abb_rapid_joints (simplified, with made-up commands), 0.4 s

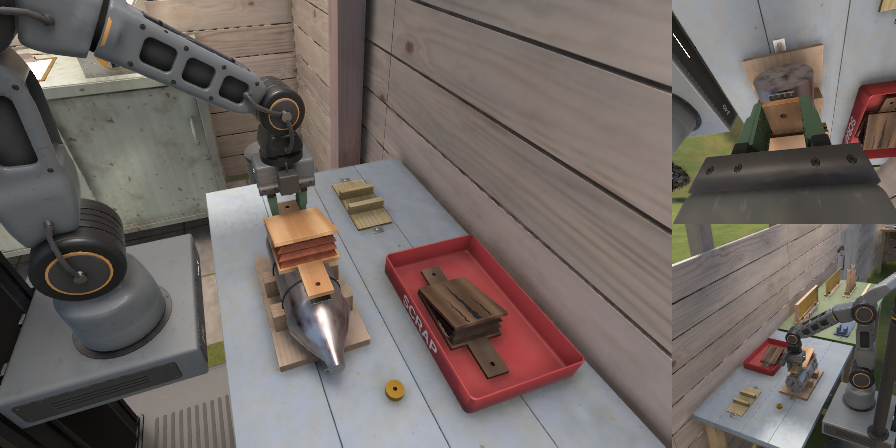R joints -9 -3 128 0 55 99, 375 48 157, 0 0 -100, 100 0 0, 38. Torso joints 429. Camera 290 -488 564, 24 73 -64, 95 -32 -1
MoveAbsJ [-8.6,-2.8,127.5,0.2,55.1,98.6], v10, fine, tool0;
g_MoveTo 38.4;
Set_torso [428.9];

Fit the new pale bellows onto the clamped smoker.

MoveAbsJ [-8.7,-1.5,128.7,-0.2,52.6,98.9], v40, fine, tool0;
g_MoveTo 0.0;
